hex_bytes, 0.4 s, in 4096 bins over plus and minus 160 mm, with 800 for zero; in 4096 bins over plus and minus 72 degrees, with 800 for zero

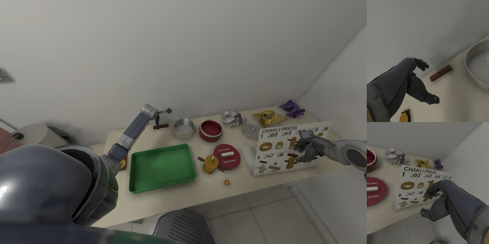R 456 447 222, 0 100 0, 53 0 85, 36, tips 15 21 124, 24 72 125, 6 72 125, -10 40 66, -21 39 59. L -179 632 552, 0 100 0, 21 0 -98, 89, tips 15 5 124, 24 -99 125, 6 -98 125, -10 -40 66, -21 -39 60. Base. Head 20 49. Camera 761, 0 75 66, 100 0 0

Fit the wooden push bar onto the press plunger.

7F9802802800800800A0380080080080080080080080080080080080080080080083471A9008008008006598037228037FF8CD8028088E5802800800800800800800800800800800800
